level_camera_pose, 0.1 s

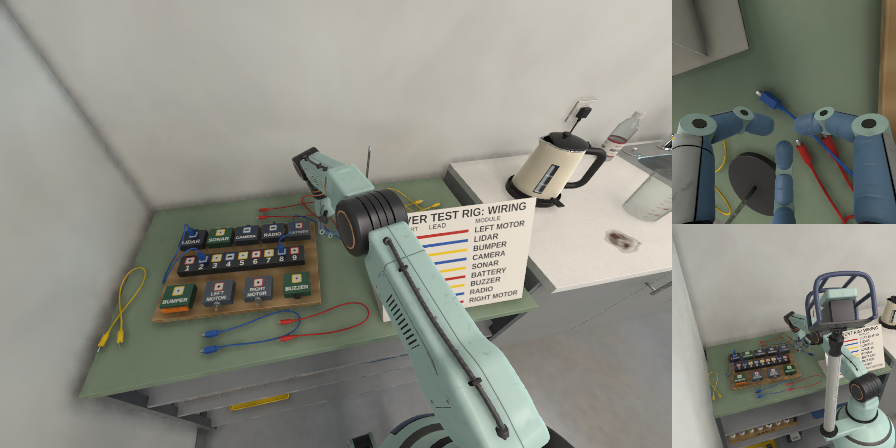R 19 639 562, 38 90 -22, -74 44 51, 22, tips 0 -19 132, 16 10 133, -16 10 133. Base. Camera 1554, 0 73 68, 100 0 0
R505660391538590478426544551022t500500500i500500500m500500500 B500500500

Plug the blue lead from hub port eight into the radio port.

R507661391539589478422545544022
